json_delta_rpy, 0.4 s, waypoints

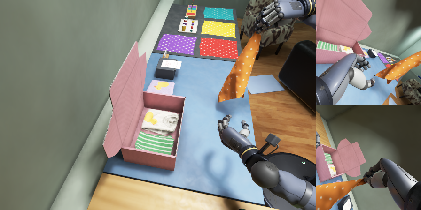R 581 -106 1243, 67 -11 -74, 65 57 51, 0, tips 15 42 125, 22 50 125, 8 50 126, -13 47 121, -28 50 110. L 620 154 1015, -24 -94 -26, -97 24 0, 36, tips 15 -21 124, 21 -72 125, 4 -73 125, -12 -73 122, -28 -75 109. Base. Camera 812 648 1588, 14 -66 -73, -98 -19 -1

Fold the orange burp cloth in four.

{"right": {"position": {"x": -9.0, "y": 7.6, "z": -0.4}, "rotation": {"roll": 0.2, "pitch": 1.0, "yaw": 13.6}, "thumb": {"thumb_x": 4.9, "thumb_y": 38.2, "thumb_z": -23.1}, "index": {"index_x": -3.7, "index_y": -23.0, "index_z": -11.8}, "middle": {"middle_x": -3.2, "middle_y": -11.7, "middle_z": -7.0}, "ring": {"ring_x": 0.0, "ring_y": 0.3, "ring_z": -0.3}, "little": {"little_x": 0.1, "little_y": 0.0, "little_z": 0.0}}, "left": {"position": {"x": 0.2, "y": -0.8, "z": 1.8}, "rotation": {"roll": -0.5, "pitch": 0.4, "yaw": -3.8}, "grip": 0.39, "thumb": {"thumb_x": -0.2, "thumb_y": 0.5, "thumb_z": 0.0}, "index": {"index_x": 0.7, "index_y": 0.5, "index_z": 0.1}, "middle": {"middle_x": 0.0, "middle_y": -0.1, "middle_z": 0.0}, "ring": {"ring_x": 0.0, "ring_y": -0.1, "ring_z": 0.0}, "little": {"little_x": 0.0, "little_y": -0.1, "little_z": 0.0}}, "base": {"forward": 0.4, "left": 0.0, "turn_left": 0.0}}
